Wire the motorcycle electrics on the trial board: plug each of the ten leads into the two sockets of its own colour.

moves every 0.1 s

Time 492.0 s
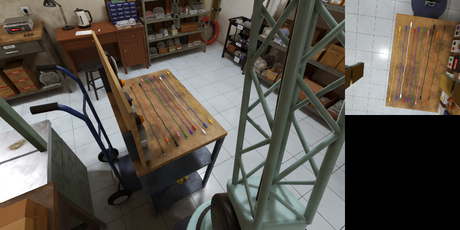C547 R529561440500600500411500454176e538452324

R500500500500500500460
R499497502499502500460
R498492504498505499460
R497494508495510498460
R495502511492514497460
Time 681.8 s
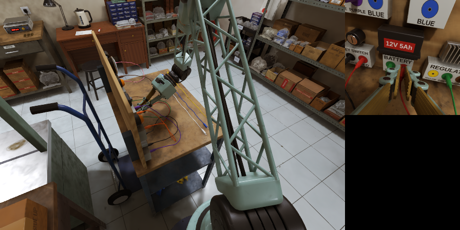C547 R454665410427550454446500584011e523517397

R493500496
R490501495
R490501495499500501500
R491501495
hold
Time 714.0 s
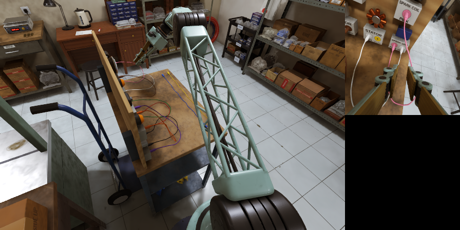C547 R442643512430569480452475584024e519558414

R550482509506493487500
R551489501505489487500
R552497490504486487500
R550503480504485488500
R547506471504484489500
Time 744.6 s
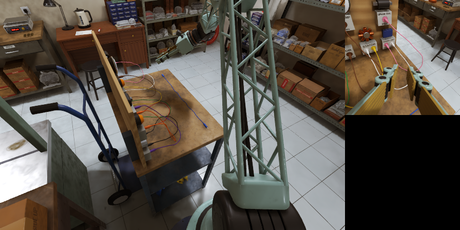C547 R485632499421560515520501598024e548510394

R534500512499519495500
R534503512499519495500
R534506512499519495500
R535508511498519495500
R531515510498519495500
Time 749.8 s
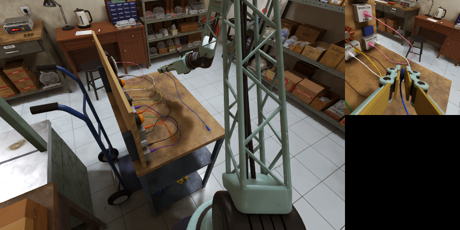C547 R486642483427551547553499585010e546497385

R498474458499477501500
R497476458498477501500
R497476458498477501500
R496477458499478501500
R495478457499478501500
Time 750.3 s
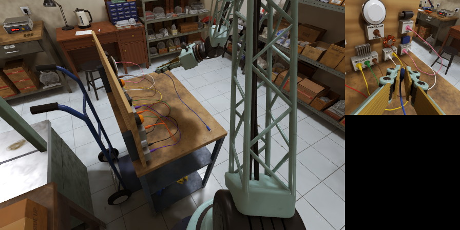C547 R484629461416551518520499598010e551490378

R493479456499478501500
R491480455499477501500
R487482453499477501500
R481486452498477501500
R476491452498478500500
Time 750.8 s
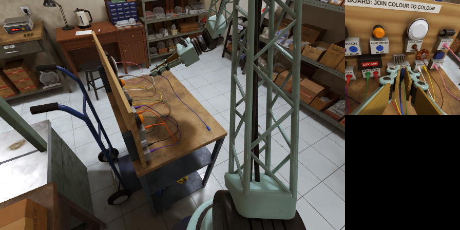C547 R478620438415550486484499599010e548486375

R468501457499479500500
R462511463499481501500
R462518473499485501500
R468518481499489501500
R477514487500494500500
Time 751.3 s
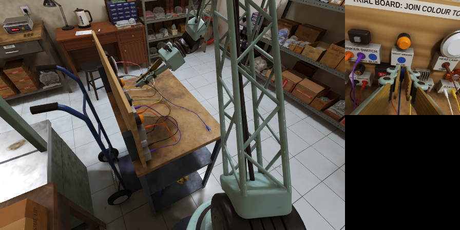C547 R462624421422550463458500591010e533490379

R484510491500498500500
R492505495
hold
hold
hold
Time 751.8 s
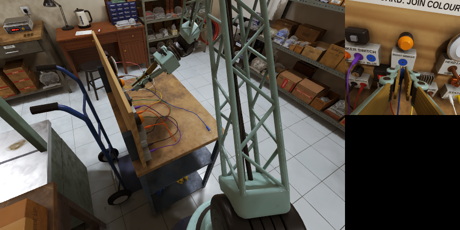C547 R457627418423550461455500589010e530492379

hold
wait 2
R499501500
R497502498
R494502495
R492501494
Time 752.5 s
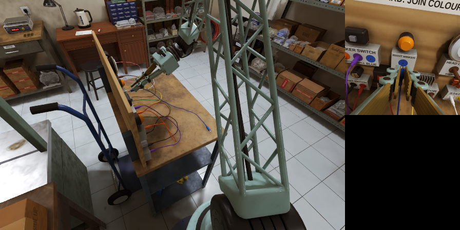C547 R456628417423550460455501589010e529492379

R492500496
R493500497
R494500497
R495500497
R496500498
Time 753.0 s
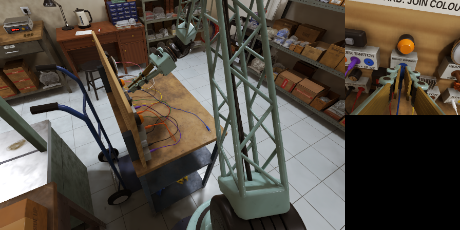C547 R452628415423550460454501589010e527491379

R496500498
R495500498
R497500499500500501500
hold
R499500500
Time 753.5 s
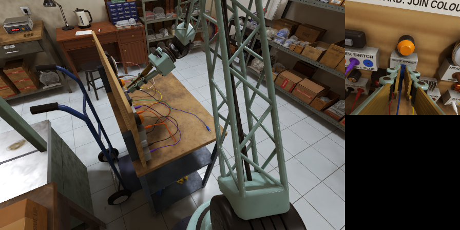C547 R451628415423550460454500589010e526491378

hold
hold
R496500498
R493500497
R491500496
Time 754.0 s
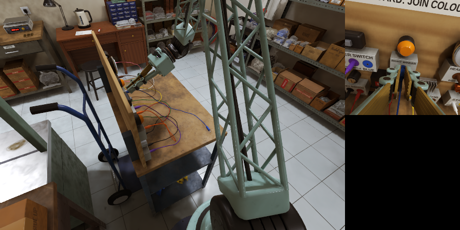C547 R450628414423550460454500589010e526491378

R490501496499500501500
R492501496
hold
R494501497500501502500
hold
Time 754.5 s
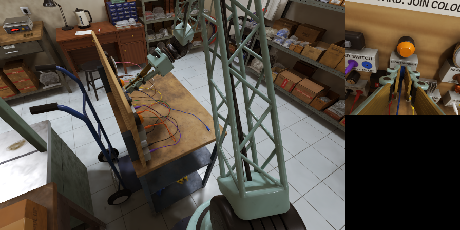C547 R449628414423550461455500589010e525491378

hold
R496500498
R498500499500500500500
R500500500
R500500501
